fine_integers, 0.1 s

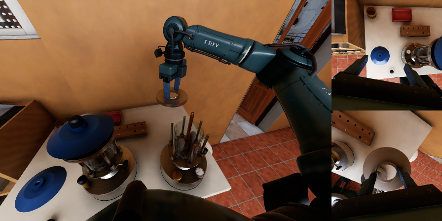R 493 -137 253, 0 2 -100, 67 -74 -1, 63. L 320 379 291, 41 -11 -91, -26 -97 0, 101. Base. Camera 112 -20 488, 75 -18 -64, -23 -97 0
49334,-13732,25261,-29196,-11166,-151,6277,31976,37896,29052,29917,-3888,6587,10057,0,0,0

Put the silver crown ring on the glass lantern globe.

45584,-13617,28986,-28917,-11815,-91,5499,31961,37915,29045,29918,-3885,6593,10057,-19,7,0
